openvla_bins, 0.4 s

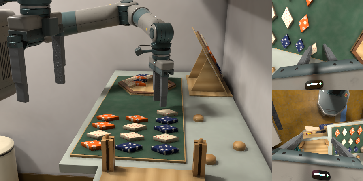R -215 -9 761, 0 95 32, 37 -30 88, 128. L 90 39 1255, 0 94 33, -32 -31 89, 52. Base. Camera 500, 0 -95 -32

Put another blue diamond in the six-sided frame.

128 128 128 128 128 128 255 140 147 82 128 108 122 103 128 128 128
